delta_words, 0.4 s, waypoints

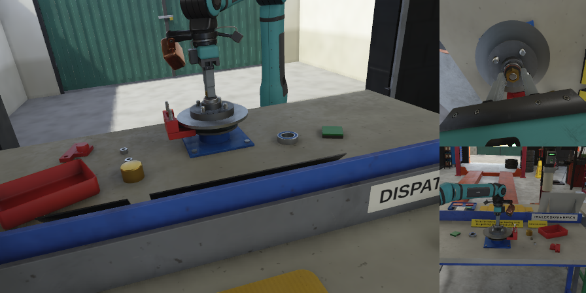R -45 223 851, 1 100 0, 21 -1 -98, 34. Camera 371, -3 42 91, 100 8 0

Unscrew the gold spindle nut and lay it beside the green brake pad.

R right 0 cw 55
